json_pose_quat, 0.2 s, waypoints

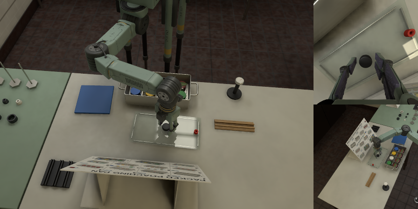R 673 352 38, 0 0 -100, 31 95 0, 50. Base. Camera 1162 516 933, -53 -22 -82, -39 92 0
{"arm": {"position": [0.673, 0.352, 0.038], "rotation": [0.001, 0.156, 0.988, 0.000], "gripper": 0.050}, "base": [0.000, 0.000, 0.000]}

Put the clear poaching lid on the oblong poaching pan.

{"arm": {"gripper": 0.028}}
